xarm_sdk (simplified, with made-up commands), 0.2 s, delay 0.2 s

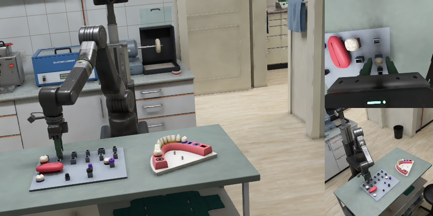R 560 -251 923, 0 0 -100, -100 -3 0, 39. Base. Camera 2191 44 1567, -95 7 -30, 10 99 -8
arm.set_servo_cartesian([559.6, -251.0, 923.4, 179.9, 0.0, -88.5])
arm.set_gripper_position(303)
base.move(0.0, 0.0, 0.0)

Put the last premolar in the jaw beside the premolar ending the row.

arm.set_servo_cartesian([559.4, -251.0, 922.9, 179.9, 0.0, -88.0])
arm.set_gripper_position(1)
base.move(0.1, 0.0, 0.0)
